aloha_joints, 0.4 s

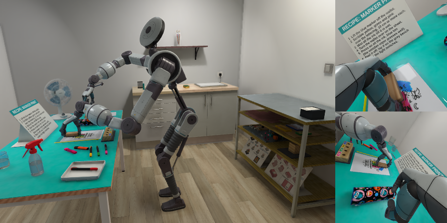R joints 132 59 -130 102 -66 30 150, 707 -278 170, -1 -1 -100, 57 82 -1, 12, tips 24 35 133, 26 81 135, 9 54 93. L joints 55 15 -35 92 10 -77 36, 796 50 21, -1 -3 -100, -100 0 1, 86, tips 21 -4 153, 34 -110 155, 9 -110 154. Torso joints 468. Base. Camera 292 1762 619, -15 -95 -26, -99 16 -3
[0.960, 0.268, -0.617, 1.605, 0.180, -1.350, 0.631, 0.72, 0.021, -0.004, 0.153, 0.034, -0.110, 0.155, 0.009, -0.110, 0.154, 2.310, 1.029, -2.272, 1.783, -1.156, 0.527, 2.622, 0.10, 0.024, 0.035, 0.133, 0.026, 0.081, 0.135, 0.009, 0.054, 0.093, 0.468, 0.000, 0.000, 0.000]

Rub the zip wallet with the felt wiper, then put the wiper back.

[0.983, 0.257, -0.654, 1.597, 0.122, -1.402, 0.627, 0.60, 0.022, -0.030, 0.152, 0.033, -0.097, 0.155, 0.008, -0.098, 0.153, 2.309, 1.029, -2.272, 1.782, -1.155, 0.528, 2.621, 0.10, 0.024, 0.035, 0.134, 0.026, 0.081, 0.135, 0.009, 0.054, 0.093, 0.467, 0.000, 0.000, 0.000]
